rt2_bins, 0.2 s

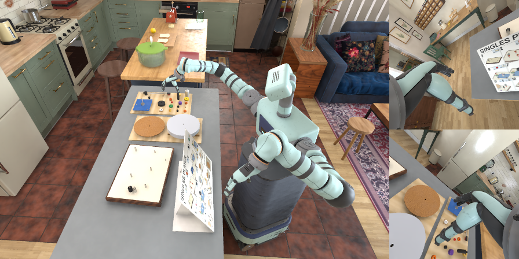R 509 -490 281, 0 0 -100, 83 -55 0, 81, tips 13 -10 103, 20 89 104, 5 90 105. L 497 332 391, 0 0 -100, -98 -20 0, 81, tips 13 10 103, 18 -89 104, 3 -90 105. Base. Camera 804 717 1089, -26 -69 -68, -94 34 1

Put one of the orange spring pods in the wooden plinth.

0 129 131 129 127 128 128 0 128 128 128 128 128 128 128 128 128 129 131 127 127 128 128 0 128 128 128 128 128 128 128 128 128 121 122 124
